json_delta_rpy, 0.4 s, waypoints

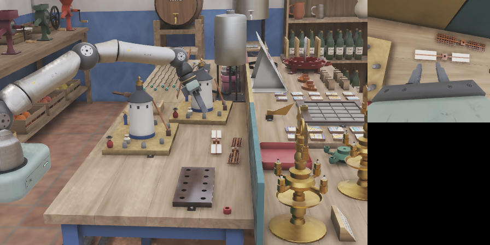R 681 417 109, 44 -12 -89, 16 -97 21, 36. Base. Camera 795 -1416 647, -10 95 -31, 99 10 -3

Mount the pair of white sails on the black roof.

{"arm": {"position": {"x": 26.5, "y": -24.9, "z": -11.6}, "rotation": {"roll": 0.4, "pitch": 4.5, "yaw": 25.5}}, "base": {"forward": -0.1, "left": 0.0, "turn_left": 0.0}}
